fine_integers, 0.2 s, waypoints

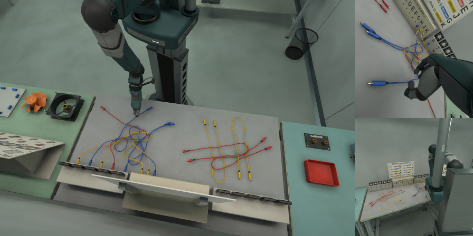R 391 98 52, 7 -12 -99, 90 43 1, 14, tips 17 26 106, 17 68 108, 6 43 74. Base. Camera 710 534 943, -38 -22 -90, -48 88 -1
39053,9803,5162,16082,25521,-993,1417,1748,2638,10626,1712,6775,10778,640,4335,7441,0,0,0

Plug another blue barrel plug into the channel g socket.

35490,10564,4102,12669,26041,-1530,1470,1740,2650,10599,1699,6776,10771,639,4337,7453,-3,0,3
